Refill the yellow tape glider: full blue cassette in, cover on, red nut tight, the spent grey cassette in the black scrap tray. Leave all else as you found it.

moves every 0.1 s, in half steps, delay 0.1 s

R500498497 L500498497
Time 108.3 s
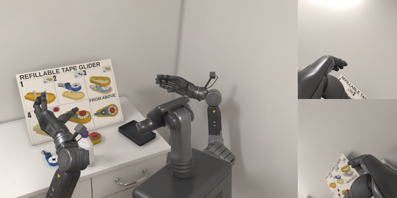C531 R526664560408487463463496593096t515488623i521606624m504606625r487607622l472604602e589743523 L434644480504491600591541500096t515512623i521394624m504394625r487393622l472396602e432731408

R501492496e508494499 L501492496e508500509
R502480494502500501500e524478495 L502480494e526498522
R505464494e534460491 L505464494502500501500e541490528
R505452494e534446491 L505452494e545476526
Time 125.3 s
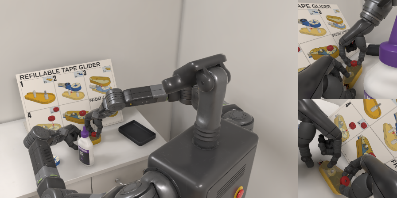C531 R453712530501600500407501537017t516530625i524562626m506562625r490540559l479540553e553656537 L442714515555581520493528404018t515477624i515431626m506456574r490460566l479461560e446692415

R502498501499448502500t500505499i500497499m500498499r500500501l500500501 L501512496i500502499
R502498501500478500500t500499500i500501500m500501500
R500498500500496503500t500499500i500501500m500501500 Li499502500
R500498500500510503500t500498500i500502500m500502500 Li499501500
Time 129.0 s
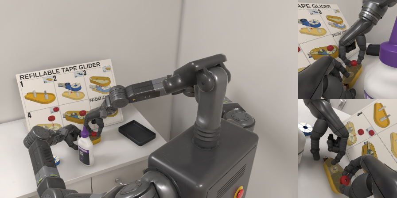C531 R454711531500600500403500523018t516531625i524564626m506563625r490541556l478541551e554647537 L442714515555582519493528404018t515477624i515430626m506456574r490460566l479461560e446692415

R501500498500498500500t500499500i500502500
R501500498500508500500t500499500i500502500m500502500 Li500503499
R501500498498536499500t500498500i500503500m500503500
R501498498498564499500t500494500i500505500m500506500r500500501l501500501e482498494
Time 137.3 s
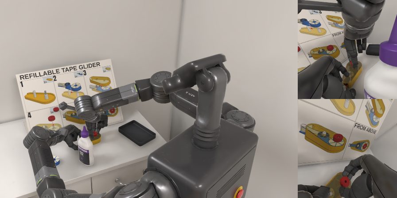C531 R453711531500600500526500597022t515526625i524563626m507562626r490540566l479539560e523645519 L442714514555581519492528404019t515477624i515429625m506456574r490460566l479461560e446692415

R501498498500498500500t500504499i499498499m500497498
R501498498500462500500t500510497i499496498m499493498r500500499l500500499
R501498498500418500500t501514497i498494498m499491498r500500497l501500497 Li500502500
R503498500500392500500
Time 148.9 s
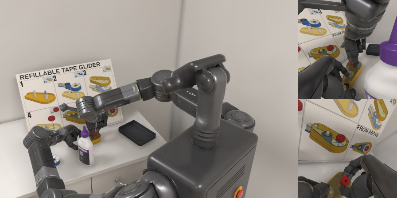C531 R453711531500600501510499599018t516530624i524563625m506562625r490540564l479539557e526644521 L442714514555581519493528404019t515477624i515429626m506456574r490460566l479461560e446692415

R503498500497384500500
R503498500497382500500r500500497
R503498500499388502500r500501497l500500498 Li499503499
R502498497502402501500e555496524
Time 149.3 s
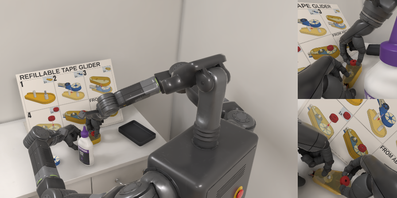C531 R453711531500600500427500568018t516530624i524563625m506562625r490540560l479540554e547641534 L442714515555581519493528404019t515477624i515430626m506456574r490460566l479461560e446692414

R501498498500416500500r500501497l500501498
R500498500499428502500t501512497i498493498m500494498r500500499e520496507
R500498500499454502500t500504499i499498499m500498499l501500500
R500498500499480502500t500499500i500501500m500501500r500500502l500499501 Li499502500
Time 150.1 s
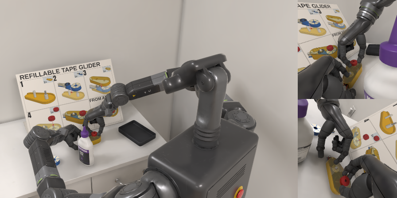C531 R454711531500600500401500515022t516528624i525565625m506564625r490541559l478540553e552640536 L442714515555581519492528404018t515477624i515430625m506456574r490460566l479461560e446692415

R500498500500574500500i500507500m500508500r500500503l501499502
R498496499500590500500i499505500m500506500r500500504l501498503 Li499502500
R498498496500604500500m500502500r500500504
R497498498503612500500l500500502
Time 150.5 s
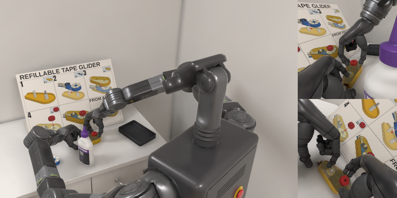C531 R454711531501600499420501561034t515522624i524572625m506572625r490540562l479539555e548642535 L442714515555582519492528404018t515477624i515430625m506456574r490460566l479461560e446692415

R498498499503614500500r500500502l500500502 Li499501500
R500498497501616498500r500500502
R502498497501610498500t500502500i500498500m500498500r500500502l500501503
R502498497501574498500t500505500i500495500m500495500l500501502
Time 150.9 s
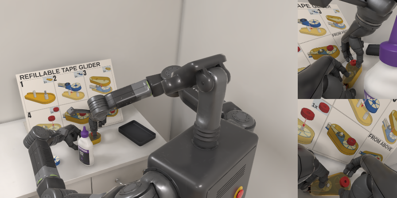C531 R453711531499600500490500599035t515522624i523572625m506572625r490540565l479538558e531643525 L442714515555581519492528404019t515477624i515430625m506456574r490460566l479461560e446692415

hold
R502498501500508500500t500504500i500495500m500495500
Rt500504500i500495500m500495500
R501498498i500495500m500495500
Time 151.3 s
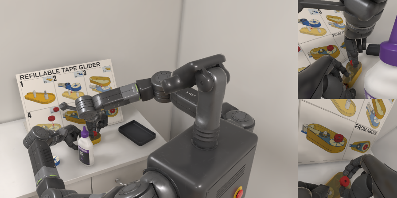C531 R453711531500600500523500597026t515526624i523567625m506567625r490540566l479539560e524645520 L442714514555581519492528404019t515477624i515429626m506456574r490460566l479461560e446692415

Rt500499500i500495500m500495500 Li500503500
Ri500499500m500495500
Rt500505499i500498499m500498499
Rt501512497i499495498m500496497r500500498l500500498
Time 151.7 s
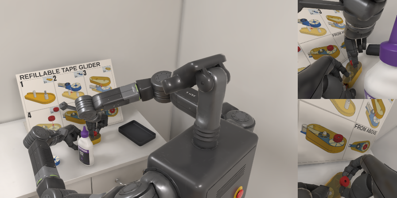C531 R453711531500600500523500597022t515526624i524563626m506562626r490540566l479539560e524645519 L442714514555581519493528404019t515477624i515430626m506456574r490460566l479461560e446692415

Rt501516496i499493498m500494497r500500497l501500497
Rt501512497i499494498m500495497
Rr500500497l501501497
Rm499494498r500500497
R500498500500494500500l500500498 Li499503499
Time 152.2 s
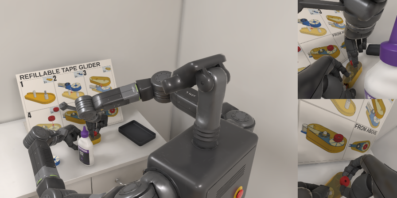C531 R453711531500600500523500597019t515529624i524563625m507562625r490540562l479540556e524646519 L442714514555581519493528404019t515477624i515430626m506456574r490460566l479461560e446692414

R500498500500458500500r500500497l500500498
R502498501500416500500
R504498501500390500500m500495498r500500497l500501498
R504498498500386500500t500512497i499494498l500501498
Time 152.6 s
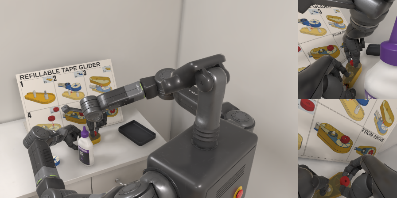C531 R453711531500600500484500599018t516529624i524563625m506561625r490540559l479540554e534642527 L442714514555581519493528404019t515477624i515430625m506456574r490460566l479461560e446692414

R504498498500384500500t499513496i499492498m500495497r500501498 Li500502500
R503498500500386500500t499515496m500494498l500501498
R503498500499400502500t499516495i499491497m500493497e558498526
R501498498499416502500r499501499l500501499
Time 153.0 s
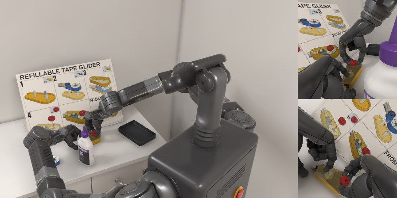C531 R453711531501600500417500556018t516530624i524563625m506562625r491541557l478541551e549641535 L442714515555582519493528404018t515477624i515430625m506456574r490460566l479461560e446692414

R500500500500426500500t500513496i499492497m500493497e522490507 Li499501500
R500498500499446502500t500506499i499497500m500497499
R500498500499474502500t501500500i500501500m500501500r501499501
R500498500t501499500i500502500l500499500
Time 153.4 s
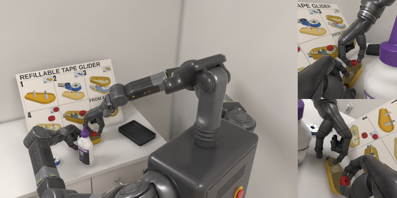C531 R453711531500600501401500516018t515529624i524563625m506562625r490542556l478542551e552640536 L442714515555582519492528404018t515477624i515430625m506456574r490460566l479461560e446692415

R500498500500502500500t500499500i500502500m500502500
R501500498500524500500t500498500i500502500m500502500e496504499 Li499501500
R501500498500552500500t500496500i500504500m500504500e491514498
R501498498500570500500t499494500i500506500m500507500r499499502l500500501 Li499501500
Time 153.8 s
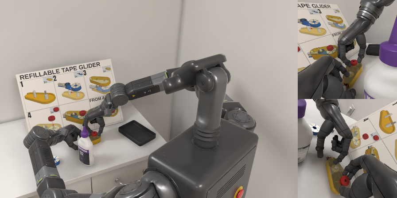C531 R453711531500600500402500519023t516527624i524566625m506564625r491541557l478541551e552641536 L442714515555581519492528404019t515477624i515430625m506456574r490460566l479461560e446692415

R500496500500584500500t499496500m500507500r499501505l501499505
R498496499500600500500r499500505l501499504
R498498499501610498500t500499500l501498504
R498498499501616498500r500500502l500499505
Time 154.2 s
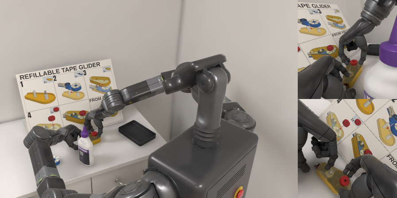C531 R454711531500600499437500577034t515522624i524571625m506572625r490541562l479540555e542642532 L442714515555582519492528404019t515477624i515430625m506456574r490460566l479461560e446692415

R500498497501616498500r500500502
R500498497501616498500t500501500r500500503
R501498496501586498500t500505500i500495500m501495500
R502500497501542498500
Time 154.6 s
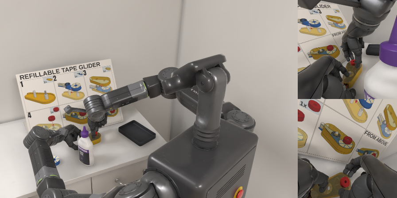C531 R453711531499600500512500599035t515522624i524572625m506572625r490540565l478539559e525645521 L442714515555581519492528404019t515477624i515429625m506456574r490460566l479461560e446692415

R503498500501512498500i500495500m500495500
Rt500504500i500495500m500495500
Ri500495500m500495500
Rt500504500i500495500m500495500
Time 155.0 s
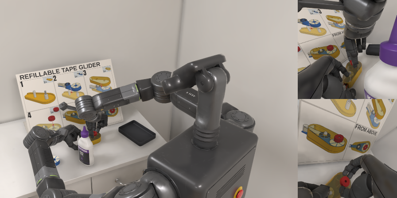C531 R453711531500600500522500597023t515527624i524565625m506565625r490540566l478539560e524646520 L442714514555582519492528404019t515477624i515429625m506456574r490460566l479461560e446692415

Rt500498500i500494500m500495500 Li499503500
Rt500504499i499498499m500498499
Rt501511497i499496498m500496498r500500498l501500498
R501500498498472499500t501519495i498494498m499494497r500500497
R501498498500428500500i499493498l501501497
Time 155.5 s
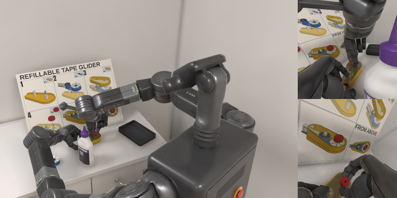C531 R453711531500600500520500598019t515529624i524563625m507563625r490540565l479539559e525645521 L442714514555581519492528404019t515477624i515429626m506456574r490460566l479461560e446692415

R503498500499396502500i498491497m499492497r500500497
R504498501499386502500r500500497l501500497
R504498501500384500500l500500498 Li500503499
R503498500500384500500r500500497l500500498 Li500503499
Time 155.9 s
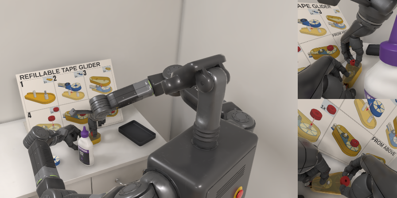C531 R453711531500600500460500592018t516530624i524563625m505562625r490540562l479540556e537642529 L442714514555581519492528404019t515477624i515429626m506456574r490460566l479461560e446692414

R503498500500394500500l500500498
R503498500499408502500e546500519
R503500500499420502500t499515495r500500498l500500498
R500498500499442502500t500507498i500496499m500497499r500500499l500500499e516496505
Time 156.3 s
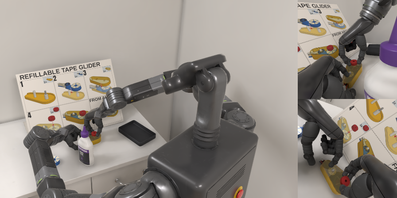C531 R454711531501600500406500533018t516530624i523563625m505562625r490540559l479540553e552642536 L442714515555581519492528404019t515477624i515430625m506456574r490460566l479461560e446693415

R500498500499470502500t500499500i500501500m500500501r500500501l500500501
Rm500501500 Li499503500
R501498498498502499500t500499500i500502500m500502500
R501500498498522499500t500498500i500502500m500502499e496506499 L501512496
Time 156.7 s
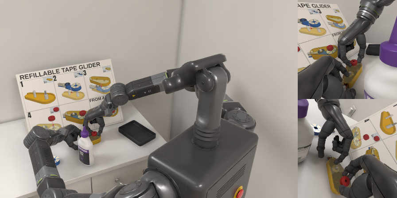C531 R453711531500600500401500513021t516528624i524565625m505563626r490540559l478540554e553641537 L442714515555581519492528404019t515477624i515430625m506456574r490460566l479461560e446692415

R501500498500550500500t500497500i500503500m500503500e491516498
R501498498500568500500t499494500i500507500m500508500r500500502l500500502
R500496500500584500500m501508500r500500504
R498496499501598498500i500504500m501505500r500500504
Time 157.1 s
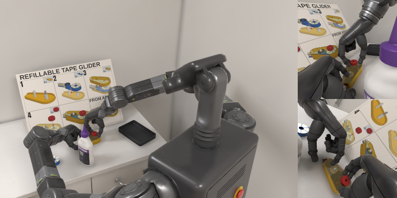C531 R454711531500600499409501542027t516525624i524568625m505567625r490540560l478540554e551643536 L442714515555581519492528404019t515477624i515430625m506456574r490460566l479461560e446692415

R497498498501610498500r500501503l500500502
R497498498503614500500r500500502
R500498497503614500500r500500502
R501498498501612498500t499501500i500499500m500499500r500500502l501500503
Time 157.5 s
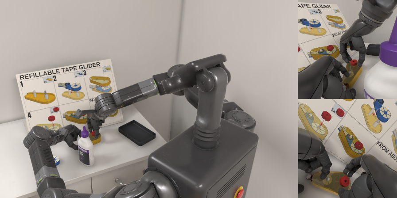C531 R453711531500600500471500596036t516522624i524572625m506572625r490540564l478540557e533644527 L442714515555581519492528404019t515477624i515430625m506456574r490460566l479461560e446692415

R502500497498586499500t499505500i500495500m500495500 Li499504499
R502500497498542499500
R503498500501512498500t500504500i500495500m500495500
R503498500t500504500i500494500m500495500
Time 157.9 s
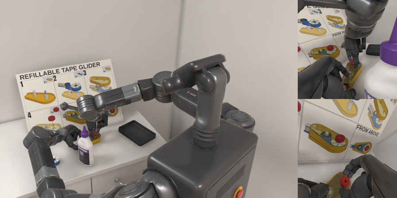C531 R453711531500600499520501598028t515525624i524568626m506569625r490541566l479539560e525646521 L442714515555581519492528404019t515477624i515429625m506456574r490460566l479461560e446692415

R501498498500500500500t500504500m500495500
Rt500499500i500494500m500495500
Ri500499500m500495500
Rm500495500 Li500503500
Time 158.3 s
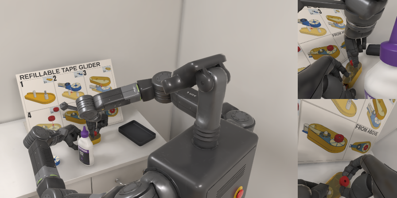C531 R454711531500600500521500598022t515525624i524563626m506561626r490541566l479539560e525646520 L442714515555581519492528404018t515477624i515430625m506456574r490460566l479461560e446692415

Rm500494500
Rt501507499i499495499m500498499l500500499
Rt501512497i499492498m500496497r500500497l500500497
Rt502518495i499490497m499494495
Rt501513497i499493498m499494497
Rr500500497l501500498 Li499502500
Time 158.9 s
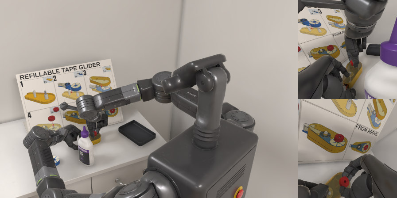C531 R454711531500600500521500598018t515528624i524561626m506560625r490541563l479540557e525646520 L442714515555581519493528404018t515477624i515430625m506456574r490460566l479461560e446692415

R500498500500490500500t501511497m500495498l501501498
R500498500500450500500r500500497l501501498
R502498501500410500500r500500497l500500498
R503498500500392500500
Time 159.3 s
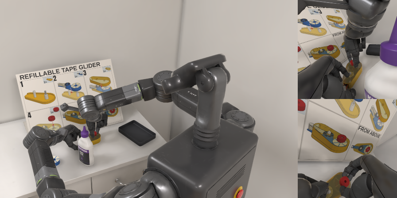C531 R453711531500600500497500600018t515528624i524562626m506560625r491541561l479540555e531644526 L442714514555581520493528404018t515477624i515430625m506456574r490460566l479461560e446692415

R503498500500388500500t500512497i499492498r499500497l500500498
R503498500500386500500t500514496i499491497m500494497l500501498 Li499501500
R503498500499390502500t500515496i498490497m500493497r500501498
R503498500499402502500t500516496l500501498e553490522
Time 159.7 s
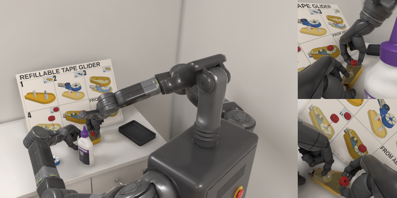C531 R453711531501600500433500575018t515528624i524562626m506560625r490540558l479540553e544643533 L442714515555581519493528404018t515477624i515431625m506456574r490460566l479461560e446692415

R503500500499416502500e530476510 Li499500500
R502498501500430500500t500511497i499493498m500495498e515480504
R502498501500456500500t500503499i500498499m500498499l500500501
R502498501499482502500t500499500i501500500m500501500
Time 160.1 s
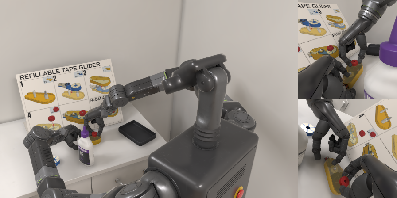C531 R454711530501600501402500521018t515528624i524562626m506560625r491541557l478541551e552639536 L442714515555581519492528404018t515477624i515430625m506456574r490460566l479461560e446692415

R502498501499498502500t500498500i500501500m500501500
R500500500500510500500t500498500i500502500m500502500
R501500498498534499500t500498500i499502500m500502500e496508499
R501500498498558499500t500494500i499508500m500508500r500499502l500499501e490512497
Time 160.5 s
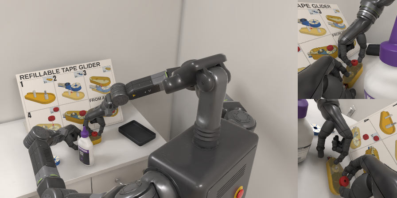C531 R454711531500600500401500515022t515526624i524564626m506562625r491541557l478541552e552640536 L442714515555581519492528404019t515477624i515430625m506456574r490460566l479461560e446692415

R500498500500574500500i500508499m500509500r500499504l501498503
R498496499502590501500t500497500l500499502
R497496498502606501500r499500506l501498503
R497498498503614500500l500499504
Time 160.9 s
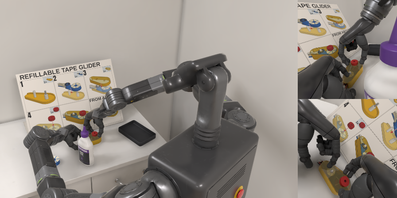C531 R454711531500600499421500561035t515521624i524572625m506571625r491540560l479540554e548641535 L442714515555581519492528404019t515477624i515429625m506456574r490460566l479461560e446692415

R498498499501616498500i500499500r500500504
R501498498501618498500r500500502l500501503
R502498497501612498500t500502500m500498500l500500502
R501498496500574497500t500504500i500496500m500495500r500500501 Li499503500
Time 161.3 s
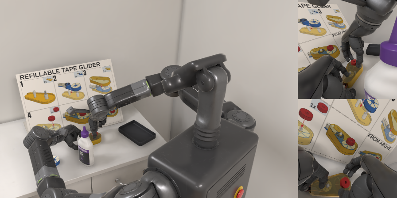C531 R453711531499600500502500600036t515521624i524572625m506571625r490540565l478539559e526644522 L442714515555581519492528404019t515477624i515429626m506456574r490460566l479461560e446692415

R501500496500532497500t500504500
R503498500t499504500i500496500m500495500
R503498500500500500500t499503500i500496500m500495500
Rt500503500i500496500m500495500
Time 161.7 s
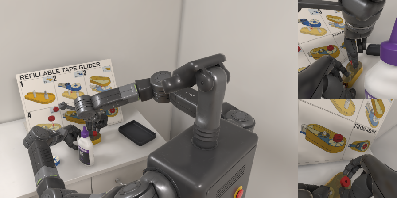C531 R453711531500600500525500597026t515526624i524568625m506566625r490540566l478539560e523645519 L442714515555581519492528404019t515477624i515429626m506456574r490460566l479461560e446692415

Rt500503500i500496500m500495500 Li500504499
Rt500504500i500496500m500499500
Rt500499500i500496500
Ri500496500m500501499
R503498500500496500500t500504499i499500500m500497499 Li500504500
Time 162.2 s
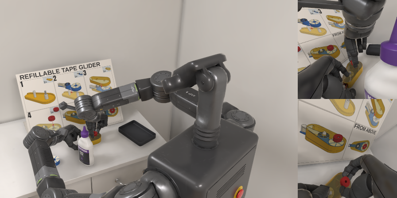C531 R453711531500600500525500597021t515527624i524562625m506563626r490540566l478539560e523645519 L442714515555581519493528404019t515477624i515429625m506456574r490460566l479461560e446692415

R502500501500460500500t501511498i499497499m500494498r500500498l501501498
R500500500500416500500r500500497 Li499505500
R503498500500390500500t501511497i499495498m500494498l501501497
R503498500499384502500t500512497i499494498m500493498r500500497l501500497 Li499505499
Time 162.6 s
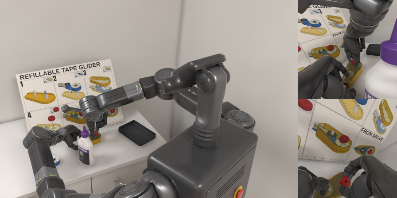C531 R453711531501600500486500599019t516529624i524562625m506562625r490540564l479539558e533642527 L442714514555581520493528404019t515477624i515429626m506456574r490460566l479461560e446692415

R503498500499382502500t500514496i499493498m500492497r500500497
R503498500500384500500t499515496i499492498r500500497l500500498 L504512495i500505499
R503498500500398500500t499516495m499492496r500500497l500500498e558496526 L504512495
R503498500499416502500l500500498
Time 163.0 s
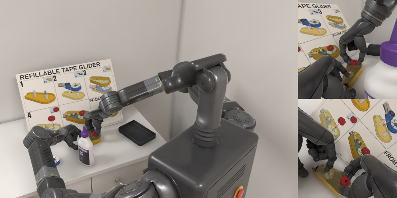C531 R453711531501600500423500564018t516529624i524562625m507562625r490540561l479539555e546641534 L442714515555581520493528404019t515477624i515430625m506456574r490460566l479461560e446692415

R500500500499426502500r500501497l500501498e526496509
R499498502499450502500
hold
R502498501m500491497r499501498l500501498
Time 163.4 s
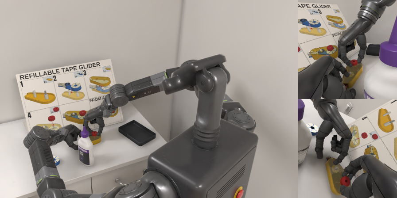C531 R453711530500600500401500516018t515529624i524562625m506562625r490541558l479540553e552640536 L442714515555581519493528404019t515477624i515430625m506456574r490460566l479461560e446692415

R502498501500500500500 Li500504499
hold
Rr500502499
hold
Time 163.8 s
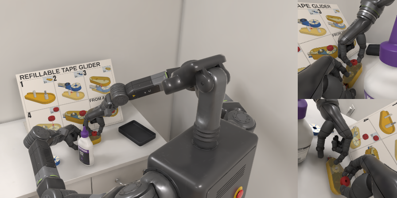C531 R453711531500600500401500515018t515530624i524562625m506562625r490542556l478541551e553640536 L442714515555582519492528404019t515477624i515429625m506456574r490460566l479461560e446692415

R501496498
R501490498
R501488498
hold
hold
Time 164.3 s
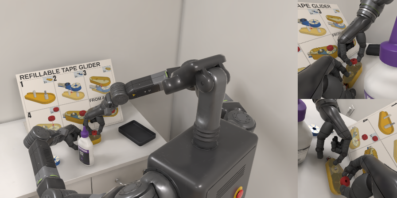C531 R454710531500600500401500515018t515530624i524562625m506562625r490543556l478541551e553640536 L442714515555582519492528404019t515477624i515430625m506456574r490460566l479461560e446692415

hold
R500492500
R500488500
R502480501500502500500 L501504496i499505500
R508476503500506500500 L499496494t500504500i499501500
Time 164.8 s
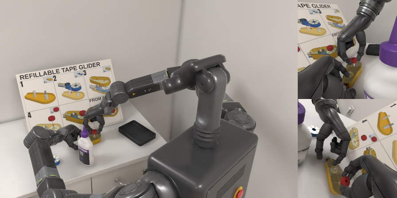C531 R454708531500600500401500516018t514530624i524562625m506562626r490543556l478541551e553639537 L442714515555582519492528404019t515477624i515430625m506456574r490460566l479461560e446692415

R520480513500516500500e518480503 L490484490494500501500t500509500i499493500
R535490524500526500500e526482505 L475472484490498500500t500510500i500488500
R550506537500540500500e534490508 L447466468483494500500
R559520544500548500500e540500510 L426476449476490499500t500504500
